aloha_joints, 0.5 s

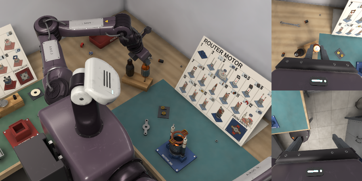R joints 4 142 -7 97 -81 51 96, 368 -490 339, 0 0 -100, 0 -100 0, 110. L joints 124 72 -119 110 -70 -6 -51, 532 356 177, 44 2 -90, 4 -100 0, 23. Torso joints 735. Base. Camera -169 -537 1269, 39 53 -75, 81 -59 0
[2.169, 1.265, -2.069, 1.927, -1.222, -0.100, -0.896, 0.21, 0.075, 2.471, -0.129, 1.693, -1.408, 0.887, 1.674, 1.00, 0.735, 0.000, 0.000, 0.000]

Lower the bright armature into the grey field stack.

[2.221, 1.050, -1.993, 2.080, -1.313, -0.053, -0.528, 0.00, 0.077, 2.469, -0.130, 1.695, -1.407, 0.885, 1.675, 1.00, 0.735, 0.000, 0.000, 0.000]
